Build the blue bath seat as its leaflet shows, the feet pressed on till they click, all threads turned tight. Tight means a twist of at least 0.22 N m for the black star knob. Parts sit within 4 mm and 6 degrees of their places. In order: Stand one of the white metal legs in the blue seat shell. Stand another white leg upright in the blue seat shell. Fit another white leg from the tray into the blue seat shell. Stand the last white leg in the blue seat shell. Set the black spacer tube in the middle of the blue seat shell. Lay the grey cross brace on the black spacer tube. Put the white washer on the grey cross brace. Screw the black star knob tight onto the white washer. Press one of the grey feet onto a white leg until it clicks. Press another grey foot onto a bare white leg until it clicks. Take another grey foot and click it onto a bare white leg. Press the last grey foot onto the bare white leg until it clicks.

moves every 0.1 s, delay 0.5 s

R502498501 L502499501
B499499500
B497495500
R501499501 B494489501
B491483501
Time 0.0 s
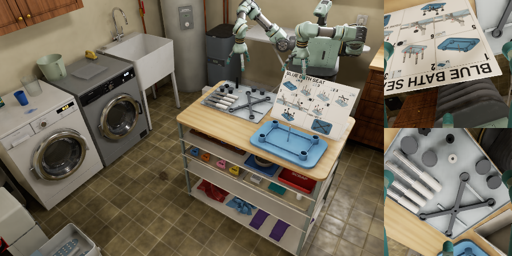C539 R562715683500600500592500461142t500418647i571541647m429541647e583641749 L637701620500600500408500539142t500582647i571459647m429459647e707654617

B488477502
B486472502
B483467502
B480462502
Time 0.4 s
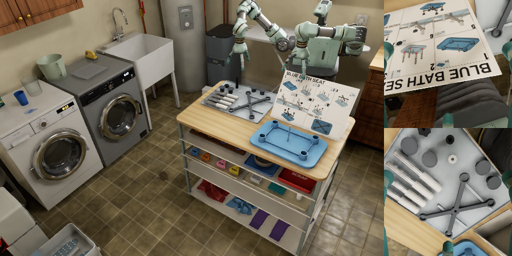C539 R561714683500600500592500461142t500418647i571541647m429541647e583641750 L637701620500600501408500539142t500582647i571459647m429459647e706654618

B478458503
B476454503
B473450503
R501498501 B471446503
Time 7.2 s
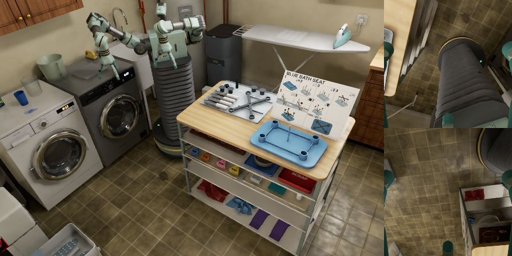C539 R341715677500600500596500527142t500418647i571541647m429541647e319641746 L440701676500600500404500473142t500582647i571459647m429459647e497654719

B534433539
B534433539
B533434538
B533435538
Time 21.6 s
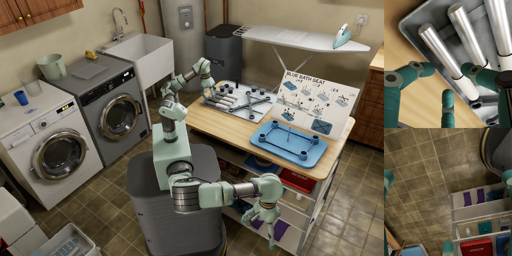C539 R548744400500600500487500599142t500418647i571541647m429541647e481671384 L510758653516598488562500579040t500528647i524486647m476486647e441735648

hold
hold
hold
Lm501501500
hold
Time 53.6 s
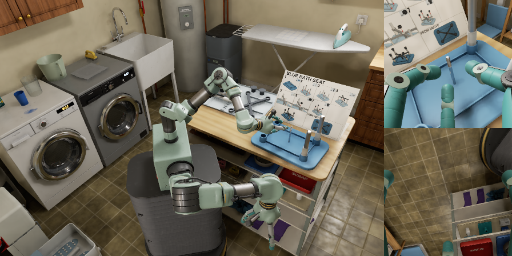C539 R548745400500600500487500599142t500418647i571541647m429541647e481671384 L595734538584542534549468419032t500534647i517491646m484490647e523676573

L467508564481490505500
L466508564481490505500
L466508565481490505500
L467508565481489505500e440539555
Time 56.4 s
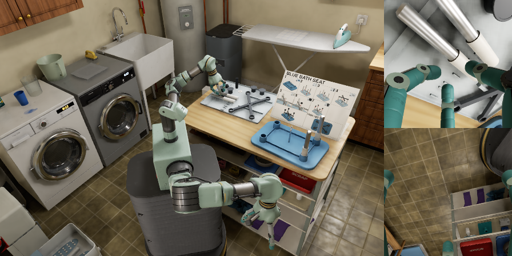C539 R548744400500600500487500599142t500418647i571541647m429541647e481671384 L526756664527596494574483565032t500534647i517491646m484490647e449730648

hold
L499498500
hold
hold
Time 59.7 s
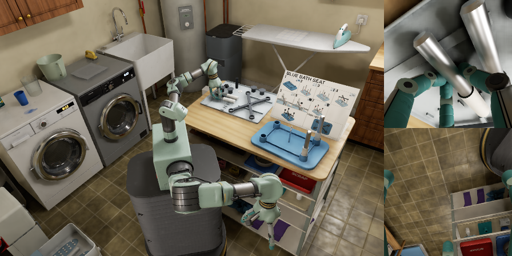C539 R548744400500600500487500599142t500418647i571541647m429541647e481671384 L523769669517598488560499580014t500523652i504492646m492492648e451730648

L500491499
L500481498500501500500
L504473493503503499500
L509469486506505498500
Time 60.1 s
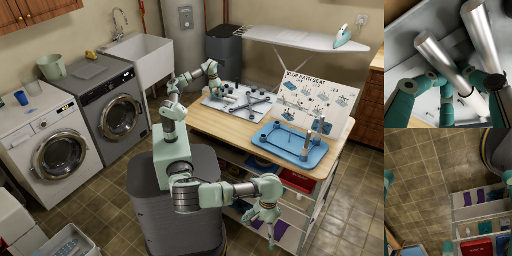C539 R548744400500600500487500599142t500418647i571541647m429541647e481671384 L523769669517598488560499580013t500524652i504492646m492493648e451730648

L517469475510508496500
L524470466514511495500
L529471459517513494500
L533471455518515494500e515480497
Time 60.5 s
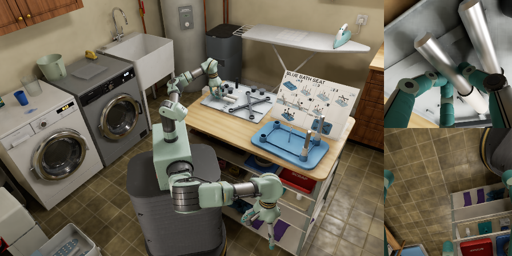C539 R548744400500600500487500599142t500418647i571541647m429541647e481671384 L523766669517598488561500579013t500524652i504493645m492493648e452729648

L535472451518515494500e521474495
L536472450519515494500
L537474448519515495500
L538475447520514496500
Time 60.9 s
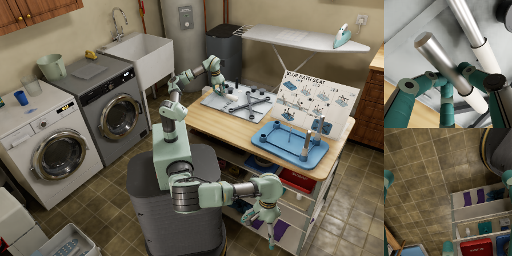C539 R548744400500600500487500599142t500418647i571541647m429541647e481671384 L531756660521598500569486571013t500524652i504493645m492493648e455725648

L540476446520514497500
L540477446520514498500
L541478445520514499500
L540479445521513499500
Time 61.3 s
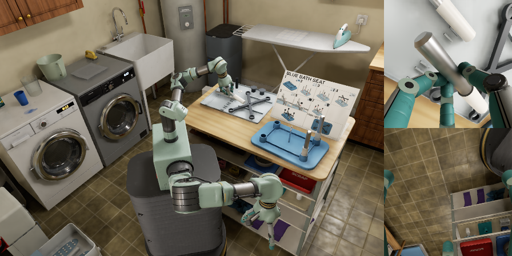C539 R548744400500600500487500599142t500418647i571541647m429541647e481671384 L541748647526595514577470556013t500524652i504493645m492493648e460719647

L540481446521513500500
L539482447521513500500
L539483448521512501500
L538484449522512502500
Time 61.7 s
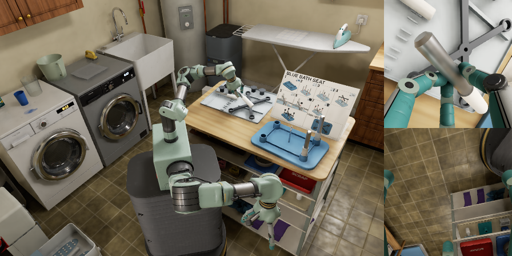C539 R548744400500600500487500599142t500418647i571541647m429541647e481671384 L555741631532590531584458535013t500524652i504493645m492493648e472707642

L537485450522511503500
L535486452523511503500
L533487454522510504500
L532489457522509504500
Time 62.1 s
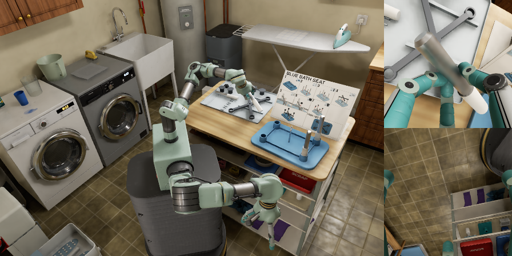C539 R548744400500600500487500599142t500418647i571541647m429541647e481671384 L569735614537581546587453512013t500524652i504493645m492493648e489695632

L530491460522508505500
L528492463523508506500
L524494467523507507500
L522495471523507507500
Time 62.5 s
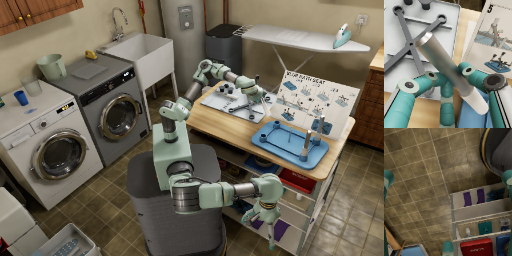C539 R548745400500600500487500599142t500418647i571541647m429541647e481671384 L582730599540569560589456490013t500524652i504493645m492493648e505685615

L519496475523506507500
L516497479523505507500
L512498483522504507500
L509499487520504507500
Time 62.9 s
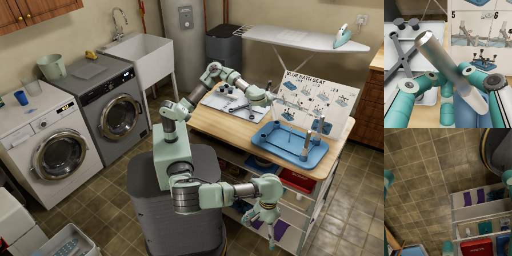C539 R548745400500600500487500599142t500418647i571541647m429541647e481671384 L593727585542553573590470470013t500524652i504493645m492493648e519679590

L506500491516503506500
L503500495511502504500
L501500497507501502500
L500499499
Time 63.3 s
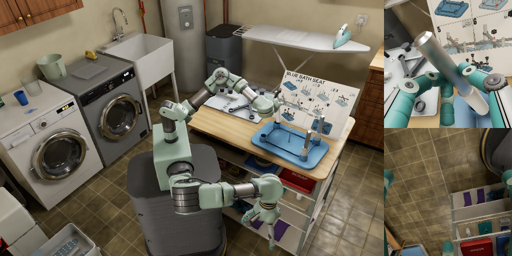C539 R548745400500600500487500599142t500418647i571541647m429541647e481671384 L599726578543537582590487459013t500524652i504493645m492493648e524679574

L500499500502500501500
hold
hold
hold
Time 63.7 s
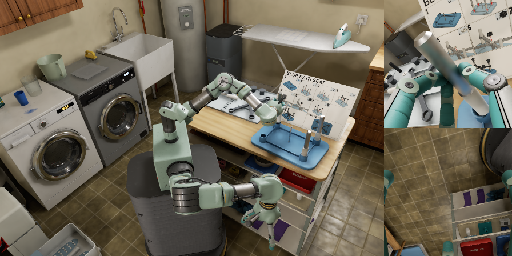C539 R548745400500600500487500599142t500418647i571541647m429541647e481671384 L601726576543528586590498456013t500524652i504493645m492494648e526679567

hold
hold
L498499501
L498499502
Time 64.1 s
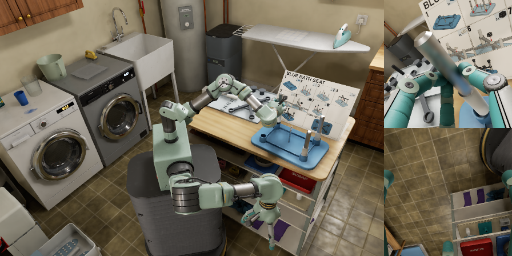C539 R548745400500600500487500599142t500418647i571541647m429541647e481671384 L601726575543526587590500456013t500524652i504493645m492494648e527680565

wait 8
L497502501502500501500
L496505502504500501500
L497508502504500501500
L498508501
L498508501
L498507501
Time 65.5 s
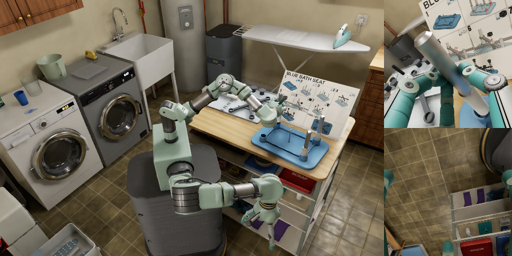C539 R548745400500600500487500599142t500418647i571541647m429541647e481671384 L601726576543526587590500456013t500524652i504493645m492494648e527680565

hold
hold
L499500501
hold
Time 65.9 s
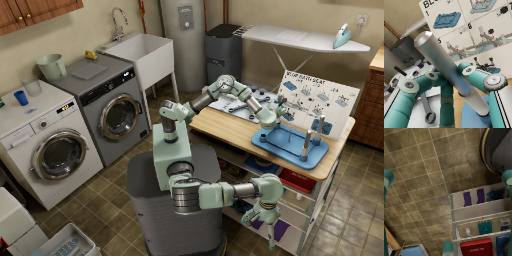C539 R548745400500600500487500599142t500418647i571541647m429541647e481671384 L601728576542523588590503456013t500524652i504493645m492494648e528681564

hold
hold
L498506501
L498514501
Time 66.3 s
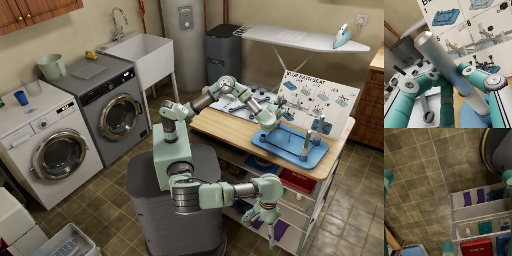C539 R548745400500600500487500599142t500418647i571541647m429541647e481671384 L601730576542523588590503456013t500524652i504493645m492494648e528682564

L498519501
L499519501
L499515501
L499511501500500500500
L499506501
